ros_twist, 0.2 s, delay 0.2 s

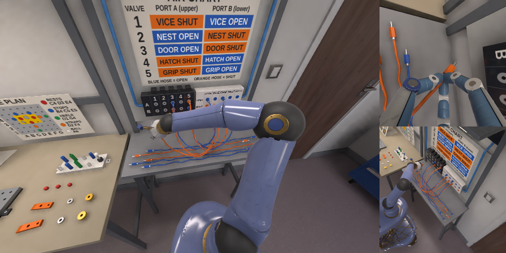R 550 232 143, 63 34 -69, 72 -58 37, 2, tips 0 -7 147, 7 5 147, -8 7 147. Base. Head -10 41. Camera 23 136 617, 74 -13 -66, -18 -98 0

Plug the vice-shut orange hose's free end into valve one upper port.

twist: {linear: {x: 0.046, y: -0.019, z: 0.184}, angular: {x: 0.04, y: -0.05, z: -0.68}}
gripper: {position: 0.000}
thumb: {thumb_x: 0.000, thumb_y: 0.000, thumb_z: 0.000}
index: {index_x: 0.000, index_y: 0.000, index_z: 0.000}
middle: {middle_x: 0.000, middle_y: 0.000, middle_z: 0.000}
cmd_vel: {linear: {x: 0.000, y: 0.000}, angular: {z: 0.00}}
head: {pan: 0.00, tilt: 0.00}
